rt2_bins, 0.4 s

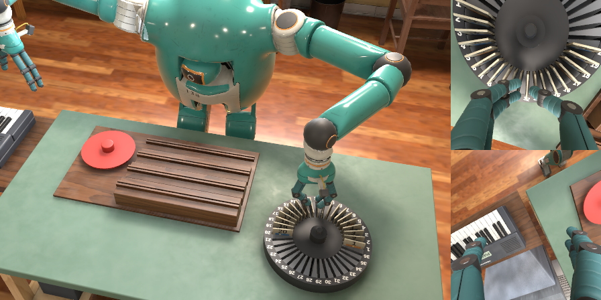R 272 -522 192, 0 0 -100, 48 88 0, 126, tips 0 -75 146, 12 74 147, -12 74 147. L 518 335 70, -1 7 -100, 20 -98 -7, 12, tips 0 14 144, 12 -15 146, -12 -15 146. Base. Camera 1322 217 1039, -70 -9 -71, -14 99 0

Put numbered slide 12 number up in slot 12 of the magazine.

0 128 128 128 128 128 128 0 128 128 128 128 128 128 128 128 128 128 128 128 128 128 128 149 128 136 128 128 123 128 128 123 128 128 128 128
